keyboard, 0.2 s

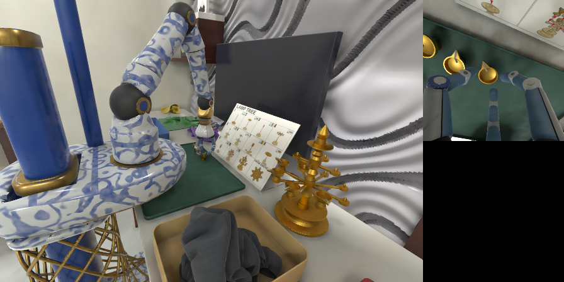R -20 420 856, 0 100 0, 31 0 -95, 43, tips 0 -43 147, 20 11 147, -19 11 147. Base. Camera 1255, 1 39 92, 100 -4 0

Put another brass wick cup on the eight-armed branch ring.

> a1 f11
